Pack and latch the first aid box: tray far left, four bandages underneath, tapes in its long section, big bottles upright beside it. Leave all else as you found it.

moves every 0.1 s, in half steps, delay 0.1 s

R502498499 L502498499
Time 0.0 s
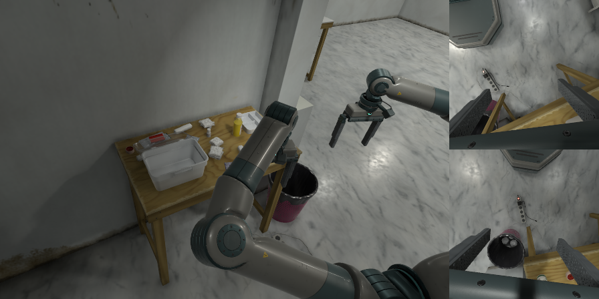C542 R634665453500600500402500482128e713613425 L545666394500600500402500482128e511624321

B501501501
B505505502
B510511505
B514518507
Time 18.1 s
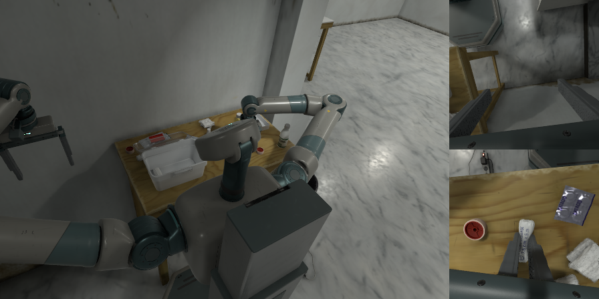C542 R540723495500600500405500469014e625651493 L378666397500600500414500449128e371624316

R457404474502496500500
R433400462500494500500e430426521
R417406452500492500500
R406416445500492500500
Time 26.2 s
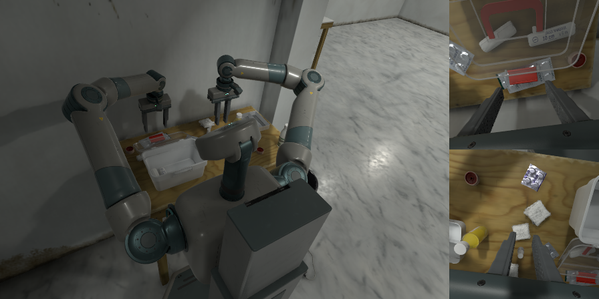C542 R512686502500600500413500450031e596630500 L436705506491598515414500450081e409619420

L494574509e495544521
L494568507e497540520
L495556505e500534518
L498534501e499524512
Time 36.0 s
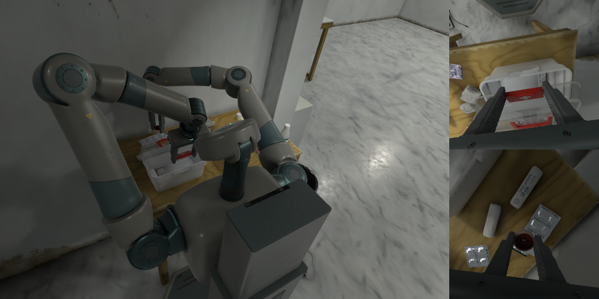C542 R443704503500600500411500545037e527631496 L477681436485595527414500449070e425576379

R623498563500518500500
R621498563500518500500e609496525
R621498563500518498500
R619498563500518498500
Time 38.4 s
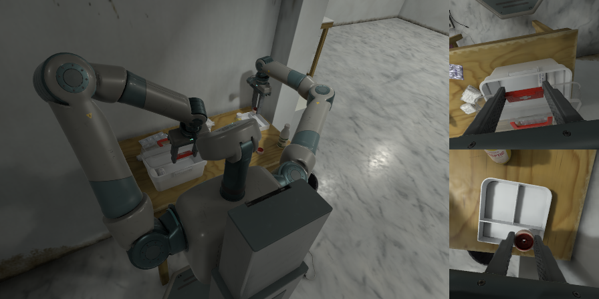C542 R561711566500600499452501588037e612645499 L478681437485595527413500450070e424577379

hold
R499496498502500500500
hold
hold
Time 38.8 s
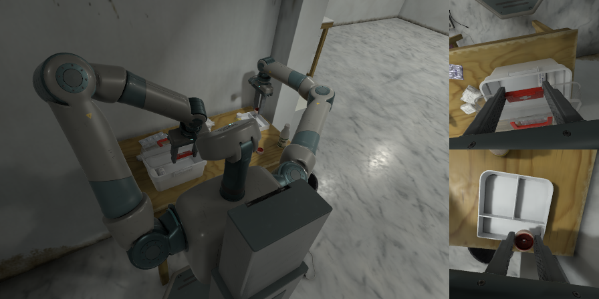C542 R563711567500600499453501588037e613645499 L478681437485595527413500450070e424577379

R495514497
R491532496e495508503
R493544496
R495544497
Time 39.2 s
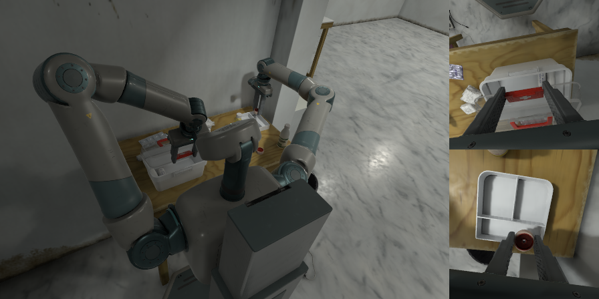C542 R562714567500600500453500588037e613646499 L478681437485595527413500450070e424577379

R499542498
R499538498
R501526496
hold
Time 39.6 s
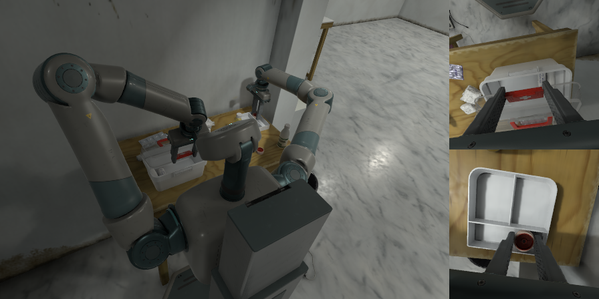C542 R562721567500600500453500588037e613648499 L478681437485595527413500450070e424577379

hold
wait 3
R497496497
hold
hold
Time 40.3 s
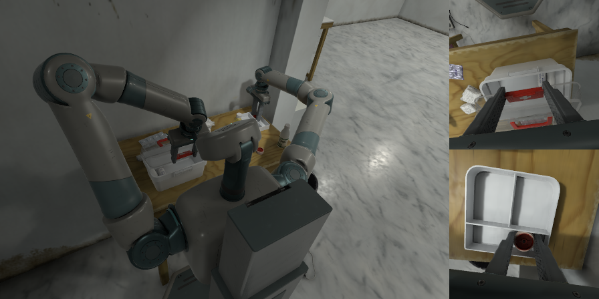C542 R562723567500600500453500588037e613649499 L478681437485595527413500450070e424577379

hold
hold
R499496498500500500510
R499498498
hold
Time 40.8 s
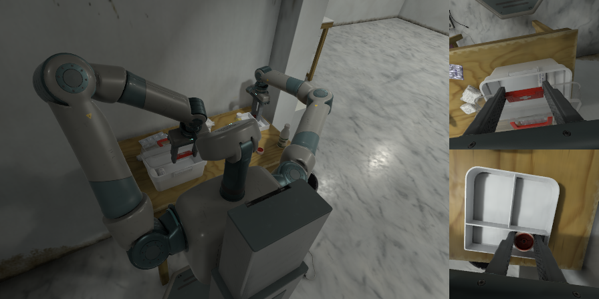C542 R561723567500600500453500588045e613649499 L478681437485595527413500450070e424577379

hold
R500478498
R500446498
R482422490500498500500
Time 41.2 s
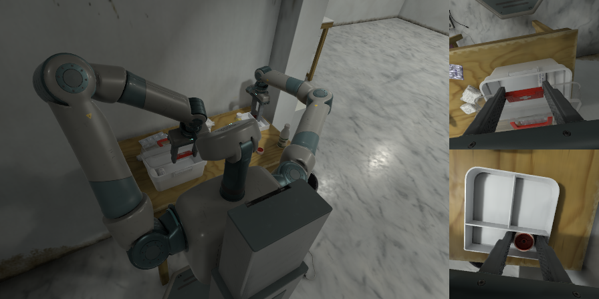C542 R561723567500600500453500588047e613649500 L478681437485595527413500450070e424577379

R448420476498494500500
R414436462499490498500e452460511
R390454452497488497500e437462516
R381468446497488497500
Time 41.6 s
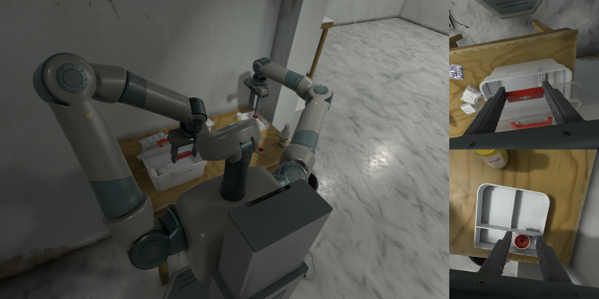C542 R555711564500600499450501587047e610644500 L478681437485595527413500450070e424577379

R378474443495488497500
R378478441495486497500
R377482437495486497500
R378484433496486499500e419478514
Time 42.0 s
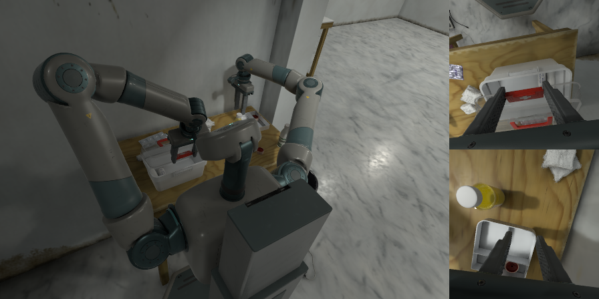C542 R535706556503600497444504583047e598639503 L478681437485595527413500450070e424577379

R381488429496488499500e420478510
R384490426497486497500e416478507
R387494422497486497500e414484507
R388496418497486497500e410488506
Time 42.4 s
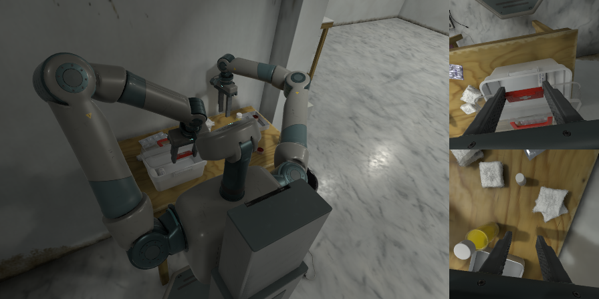C542 R514704544505600495438507578047e584635505 L478681437485595527413500450070e424576379

R388498418495488497500e409490501
R390498417495488497500e406490499
R392498415495488497500
R395498412497486497500
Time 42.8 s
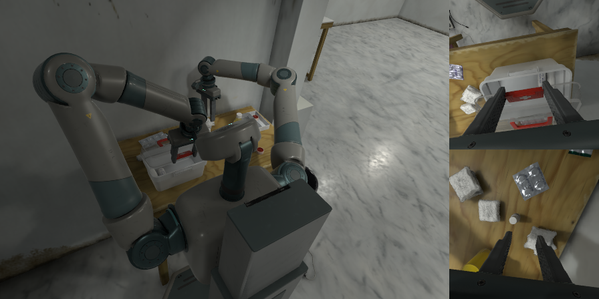C542 R495704531507599493432510573047e569632505 L478681437485595527413500450070e424577379

R396498408497486497500
R399498405497486497500
R404498402497486497500e404494482
R407496398497486497500e405490476
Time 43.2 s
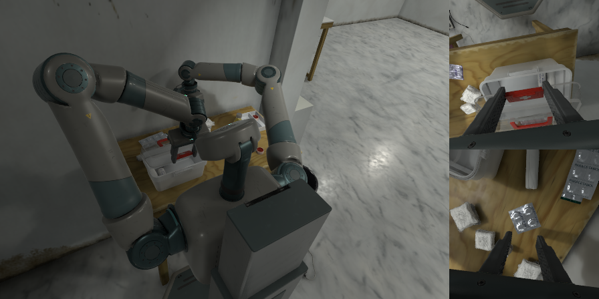C542 R477704516510599492427513567047e553631504 L478681437485595527413500450070e424577379

R409498397497486497500e404492471
R415498404497488497500e408500472
R427498417496490499500e420500473
R448498441e441502480
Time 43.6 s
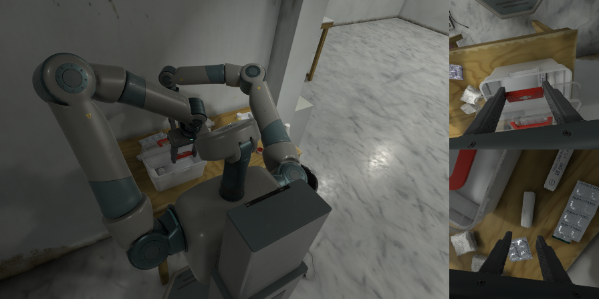C542 R462704500513599491422516560047e537629499 L477681437485595527413500450070e424577379

R471498467498496500500
L502500499500498500500
R499498496
hold
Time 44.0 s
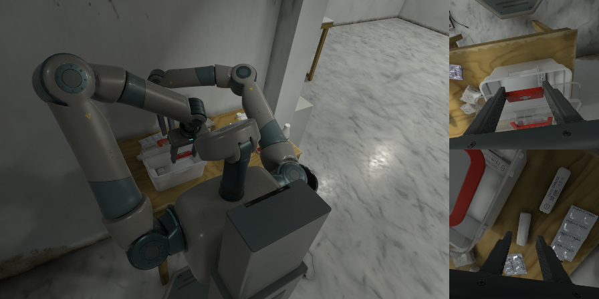C542 R455704492514598490420518558047e529629496 L477682436485595527413500450070e425576379

hold
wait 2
R502500500
hold
hold
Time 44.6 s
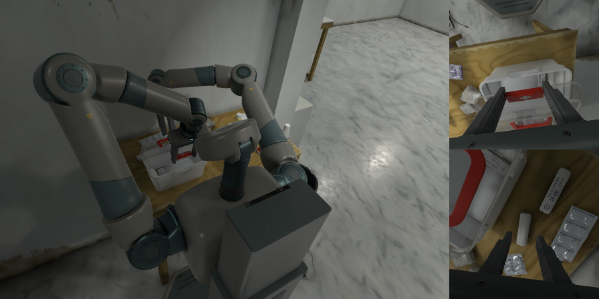C542 R455704492514598490420518558047e530629496 L478682437485595526414500450070e425576379

hold
R505522497
R510546494
R514574493
R514582491
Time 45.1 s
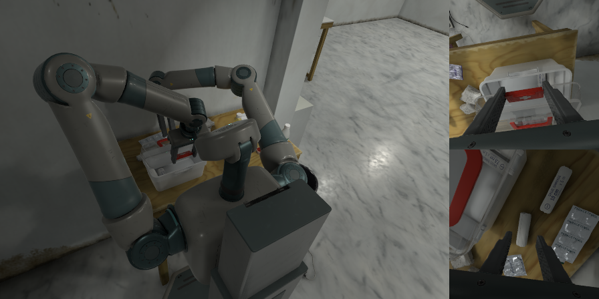C542 R456709492514598490420518558047e530632498 L478682436485595526414500450070e425576379

R512576493
R510560492
R508536494
hold
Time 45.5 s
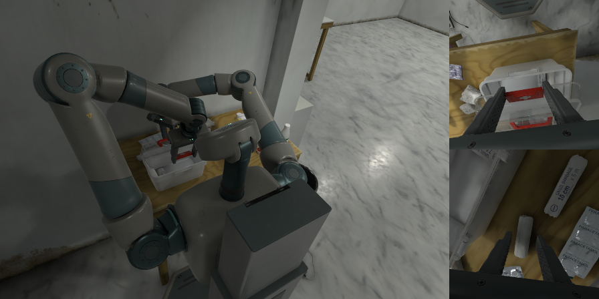C542 R457721491514598490420518558047e531637500 L478682437485595526414500450070e425576379

hold
R500500498 L500498498
hold
hold
R500498500500500500467
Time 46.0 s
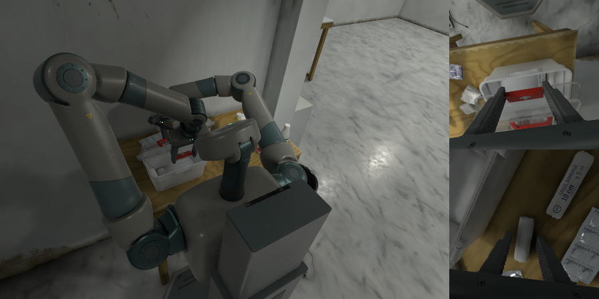C542 R458723491514598490420518558047e531638501 L478682437485595526414500450070e425576379

hold
hold
hold
R500486498
R500462498
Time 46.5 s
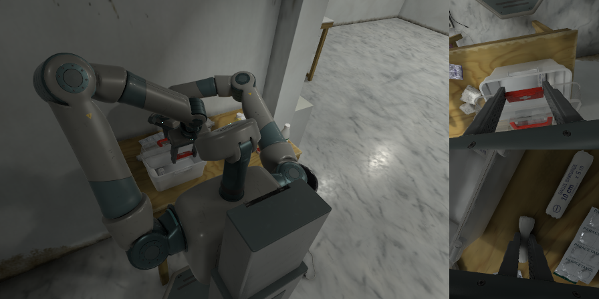C542 R458723491514598490420518558015e531638501 L477682437485595526414500450070e425576379

R513436505501496502500e516462493 L497482503
R537416519501490502500 L490456516497500497500
R564412535501480502500 L480428532493500496500
R585418551501472504500 L472412551491500496500
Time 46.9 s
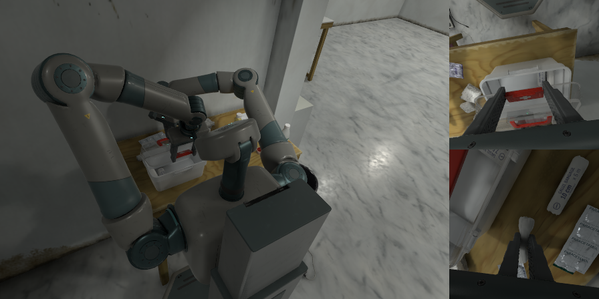C542 R460715492514599490419517556015e534633500 L477679437485595526414500450070e423577379

R597426558501468504500 L462408567491502496500e461524509
R605430561501466504500 L455412578491502494500e468526521
R609432550503464505500 L449424587491500494500e476528533
R614436531503460505500 L445436594491500494500e482532549
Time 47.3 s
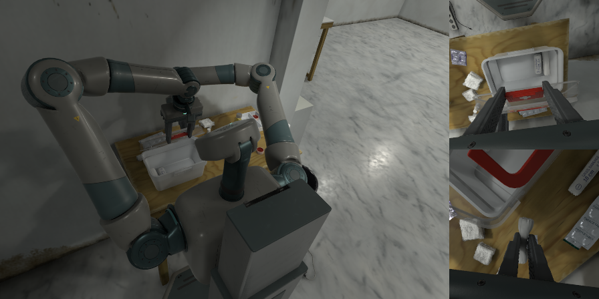C542 R475702501512599494410514541014e551628502 L471664448488597520413500450070e416581380

R615446498503458505500 L442452599491500496500e488536561
R610458460501458504500 L439468603491500494500e494542570
R596472424501458504500 L436486606491500494500e496546577
R576484394501460504500 L434502608491500494500e501552582
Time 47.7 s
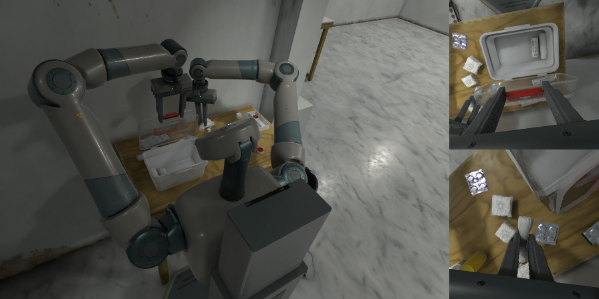C542 R494692503509600498402509519014e572625502 L462655464492599513413500450070e414586389

R547494379499460504500 L434518606491500496500e504558587
R510498371499458504500 L437534604491500496500e506564590
R467500375497458503500 L440550599491500494500e508570590
R430500387497458503500 L441562595491498494500e512574589
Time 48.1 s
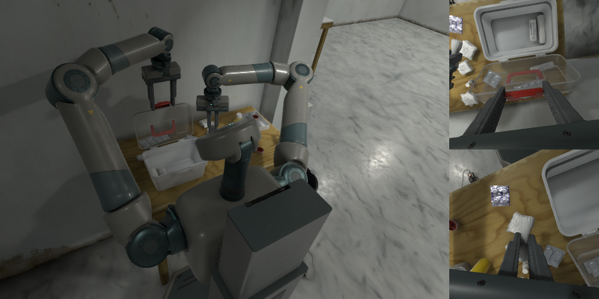C542 R504690485506600501400506495014e582623500 L451657483496600507413500450070e414595402

R399500403497462503500 L448566582493498494500
R385500414497464505500e368484492 L457564568495500497500
R379498420497464505500e367490488 L473548547497500497500
R378498422497466505500e369494482 L486526524
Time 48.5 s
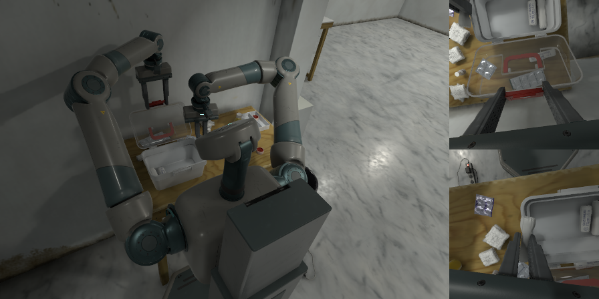C542 R489691469504600501404504472014e565619499 L442668498500600501413500450070e416607416

R387498429497468505500e377502480
R403500439497472505500e394504477
R430498455499480504500e427506485
R461498474e461506493
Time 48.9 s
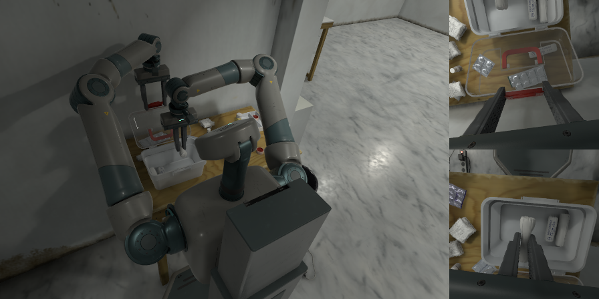C542 R468691456501600500412501453014e541618495 L440671501501600500414500450070e417610419

R486498491500496502500e486506499
hold
R500500498500500502500
R500498498
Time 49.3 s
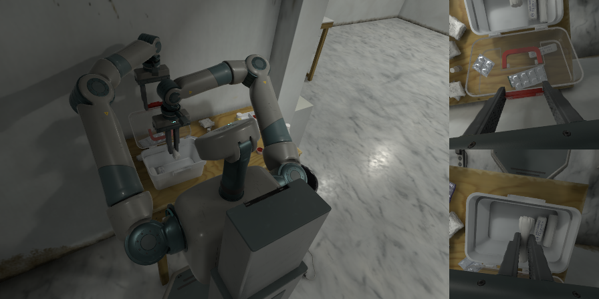C542 R465691454500600500413500450014e539618494 L440671501501600500414500450070e417610419

hold
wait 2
L499498496
hold
hold
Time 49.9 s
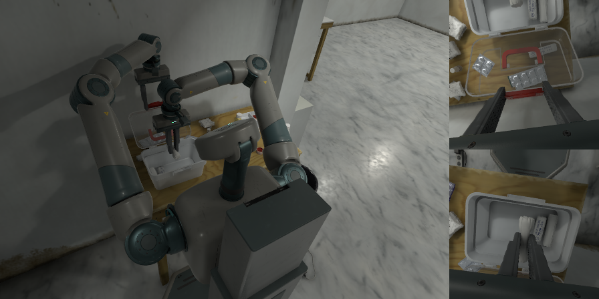C542 R465691454500600500413500450014e539618494 L440671501501600500414500450070e417610419

hold
hold
R497534503
R494568507
R494604507
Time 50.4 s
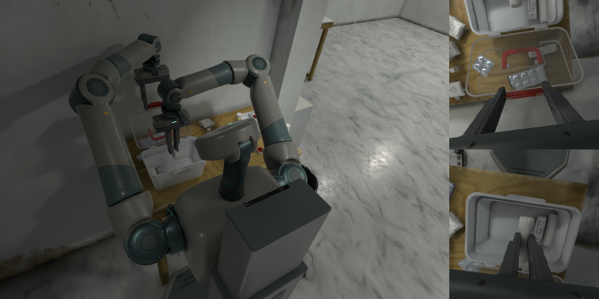C542 R465691454500600500413500450014e539618495 L440671501501600500414500450070e416610419

R495616503e474564523
R498622500e473562518
R497614495
R486584489
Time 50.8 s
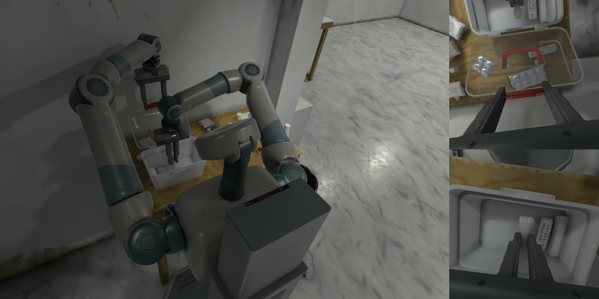C542 R464710455500600500413500450014e535628498 L440671501501600500414500450070e416610419

R475550482
R475522484
hold
hold
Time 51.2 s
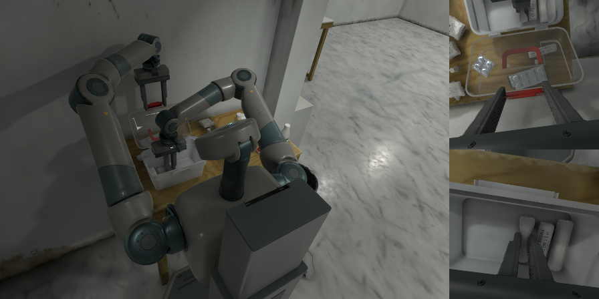C542 R461722453500600500413500450014e529635499 L440671501501600500414500450070e416610419

hold
hold
R500498498500500500517
hold
hold
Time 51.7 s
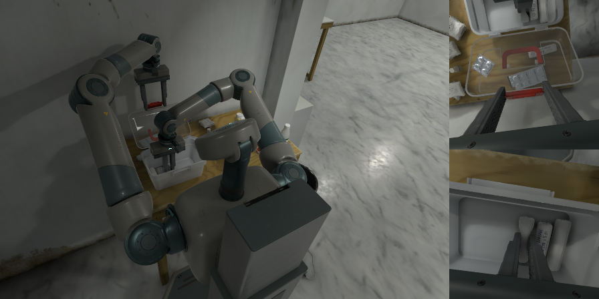C542 R460722453500600500413500450014e529635499 L440671501501600500414500450070e416610419

hold
R500480498
R500446498
R500408498
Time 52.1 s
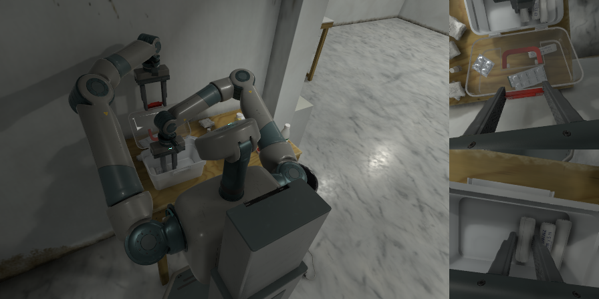C542 R460722453500600500413500450031e529635498 L440671501501600500414500450070e416610419

R500380498e521436480
R506366501
R515364506500504498500
R539388519500512498500
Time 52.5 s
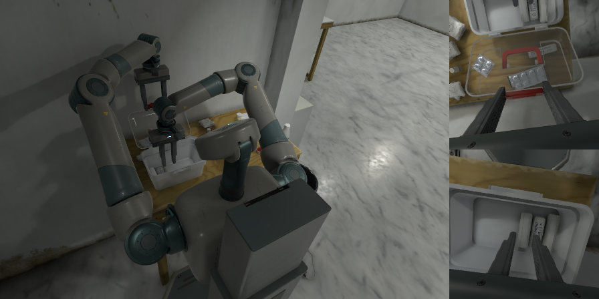C542 R460704453500600500413500450031e532625496 L440671501501600500414500450070e416610419

R575430540501522496500e584468509
R603470559501528496500e614486522
R621492569501534496500e629500528
R625498570501534496500e634508525 L509486490501500502500
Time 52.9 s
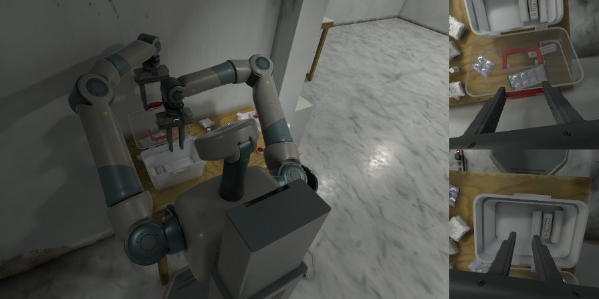C542 R470690459501600500409501459031e545618496 L440671501501600500414501450070e416610419

R625498570501536494500e633514521 L517464471503500503500
R620498575501536494500e628518513 L528442449507500506500
R612498584501538494500e621522508 L540428427509500506500
R586498598501542494500 L549430413511500507500
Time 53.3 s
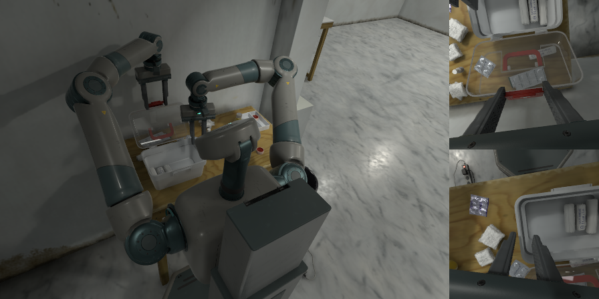C542 R491690471503600500402503479031e569619499 L442667497499600502414500450070e416606415

R551498615502544492500 L555440404511500507500
R508498625502544492500 L557456398509500506500e492440420
R469500626502542492500 L557472394509500504500e496444421
R438502617501540494500 L560488391509500504500
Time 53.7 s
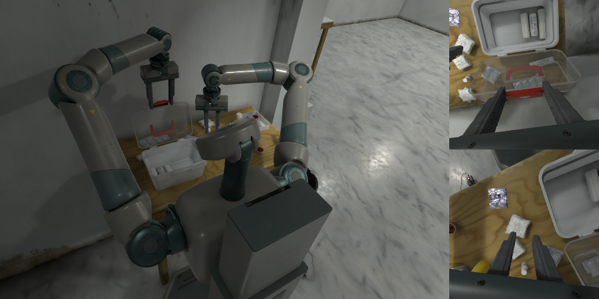C542 R502690490506600499400506503031e582623500 L451657482495599509414500450070e414595401

R414504603501540494500e402506508 L561502389509500506500
R394510574501542494500e380504505 L560520391509500506500
R376516537501544494500e363502497 L559534395509502506500
R367522496501542496500e359504490 L556550400509502506500
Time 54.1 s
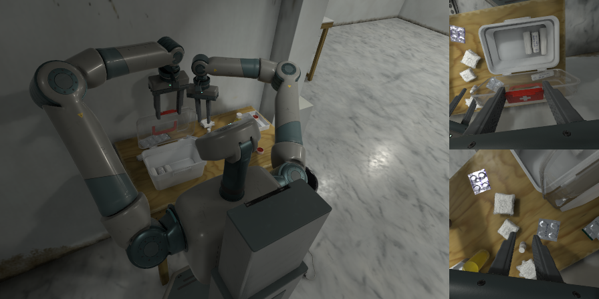C542 R491691508510599496404510527031e569625502 L461656464491598516414500449070e414586387

R367526461501540496500e362506482 L553564406509500506500
R370528439500536498500e370506478 L547578412507500506500
R373528427500536498500 L542588424509500506500
R376530424500534498500 L535590436507500506500
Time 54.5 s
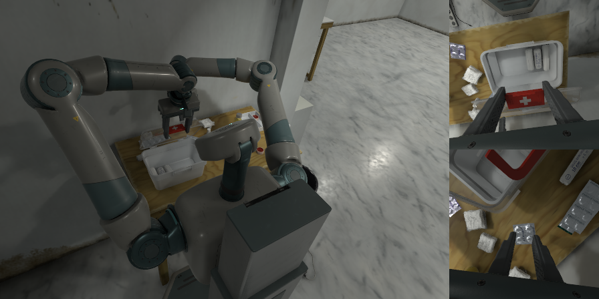C542 R469695505511599492414514549031e546625500 L470666448488597522413501450070e416581379

R378530424499536498500 L528582451505500503500
R380530425499534498500 L518558467503500503500
R379528427499536498500 L510532482e519496506
R387526431498532500500
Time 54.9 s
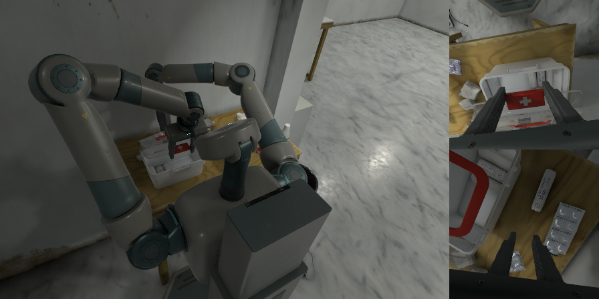C542 R449700493512599489426516566031e525628494 L475680439485595526413500450070e422578380

R403522439498528500500e405522449
R430514455500520500500
R463508475
hold
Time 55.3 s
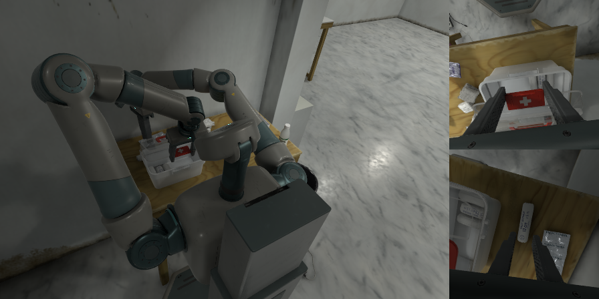C542 R431704483511598486439518577031e508631486 L476682439485595527413500450070e424577380

hold
R502498499
hold
hold
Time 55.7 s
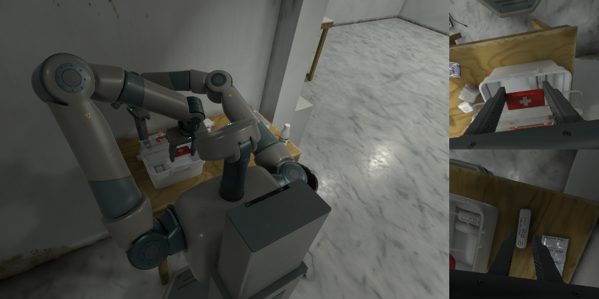C542 R429705481511598486440517578031e507632485 L476682439485595526413500450070e424577380

hold
hold
L502500500
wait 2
R505522495500500500514
R508546492
R511572488500498500500
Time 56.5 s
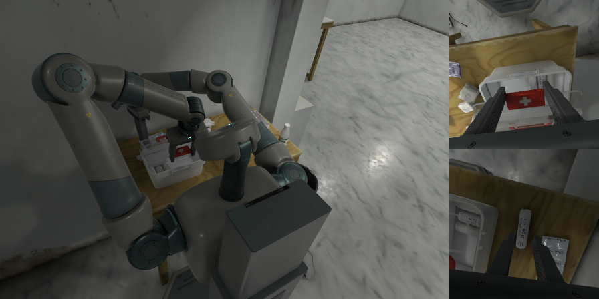C542 R429706481511598486440517578045e507632485 L476682439485595526413500450070e424577380

R511582488
R511576488500498502500
R509562490 L502498499
R506536493
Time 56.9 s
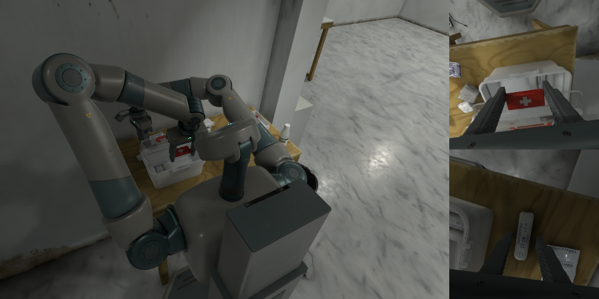C542 R431719479511598486439517578045e507638488 L476682439485595526413500450070e424577380

hold
hold
hold
R502498500500500500468
hold
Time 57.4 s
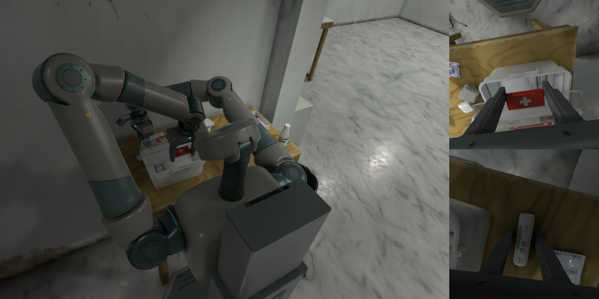C542 R431723479510598486439517578045e508640489 L476682439485595526413500450070e424577380

hold
hold
R500494498
R500476498
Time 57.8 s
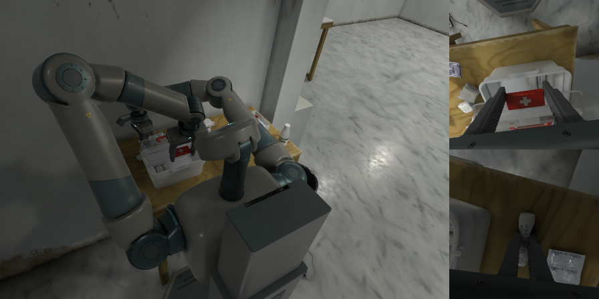C542 R431723479511598486439517578014e508640489 L476682439485595526413500450070e424577380

R506452501
R527430515502492500500
R553422529501484502500
R582430546501474502500e579456531
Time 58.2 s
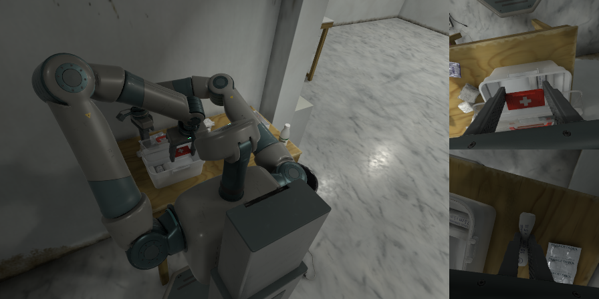C542 R433715480511599487438517576014e509637489 L476682439485595526413500450070e424577380

R601442559501468502500e596462539
R612452565501466502500e605470541
R614456566501464502500e610478540 L501494502
R614456566501464502500e609484536 L495472511498500500500
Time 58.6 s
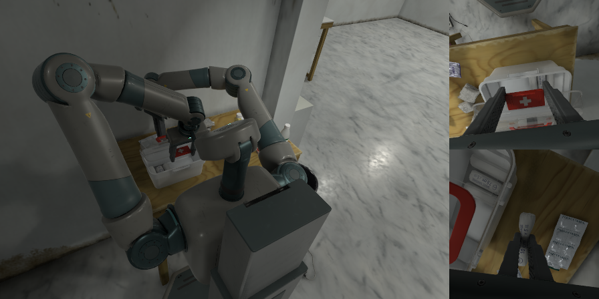C542 R450706490511599490425515564014e525629495 L476682439485595526413500450070e424577380

R612458565501464502500e610486530 L486444524495500497500
R614458566501464502500e609488525 L476420542493500494500
R612458565503464503500 L466410556491500494500
R614458555503462503500 L459412569491500494500
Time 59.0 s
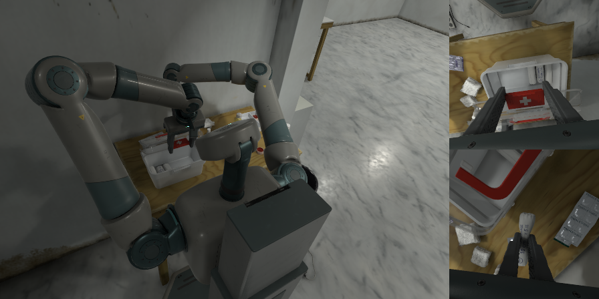C542 R469699501510599493412512547014e544626500 L473673443487596523413500450070e420579379

R614460541503462503500 L453420579491500494500
R610466511501460502500 L449432587491500494500e480530541
R605472483501460502500 L443444594491500496500e490532553
R589480453501462502500 L440462599491500496500e496536563
